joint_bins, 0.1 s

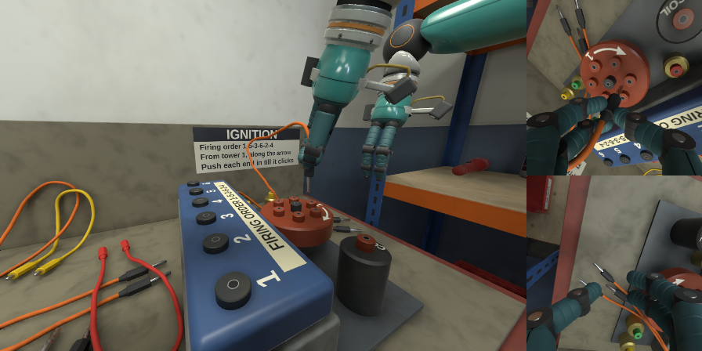R joints 96 66 -77 81 106 -87 -95, 536 -268 997, -4 12 -99, -64 76 12, 26, tips 0 -22 145, 12 21 147, -12 21 147. L joints 114 17 -76 84 -102 95 -114, 474 -102 1031, 39 12 -91, -85 41 -31, 1, tips 0 7 142, 12 -15 145, -12 -9 144. Torso joints 470. Base. Head -4 13. Camera 200 -7 1072, 97 -7 -23, -7 -100 0

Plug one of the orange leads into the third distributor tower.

128 128 128 128 128 128 128 52 128 128 128 128 128 128 128 128 128 127 128 127 129 127 127 130 0 128 128 128 128 128 128 128 128 128 128 128 128 128 128 128
